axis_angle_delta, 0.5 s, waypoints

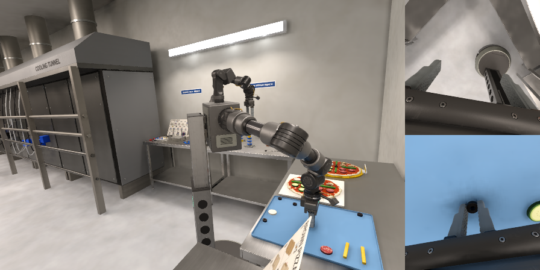R 338 -519 18, 0 0 -100, -64 -77 0, 19. L 378 414 411, 0 0 -100, 0 -100 0, 110. Base. Camera -178 -1303 624, 8 98 -20, 99 -10 -8

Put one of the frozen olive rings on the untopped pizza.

right position: 1.7 2.6 4.7; rotation: 0.05 -0.95 -0.32 0.1; gripper: 1.8
left position: 0.0 0.0 0.0
base: 0.0 0.0 0.0
